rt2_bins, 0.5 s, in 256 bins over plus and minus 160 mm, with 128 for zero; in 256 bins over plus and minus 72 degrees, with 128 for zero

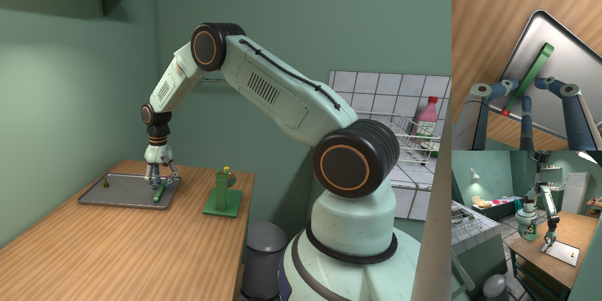R 498 -323 859, -1 1 -100, 99 12 -1, 33, tips 0 -25 146, 21 12 146, -21 12 146. Base. Camera 137 503 1324, 15 -92 -36, -98 -17 4

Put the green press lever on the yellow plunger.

0 128 128 117 128 128 128 201 128 129 129 128 128 129 127 128 129 128 128 128
